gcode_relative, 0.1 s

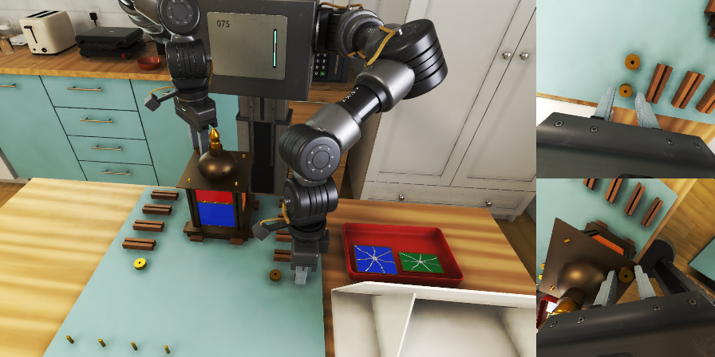R 412 -52 193, 0 0 -100, -65 -76 0, 32. L 606 221 50, 0 0 -100, -100 -9 0, 36. Base. Camera 1005 224 610, -77 -14 -63, -19 98 1

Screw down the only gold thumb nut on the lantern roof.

T1 G91 G1 X0.0 Y0.0 Z0.0 A0.0 B0.0 C11.9 S31.6
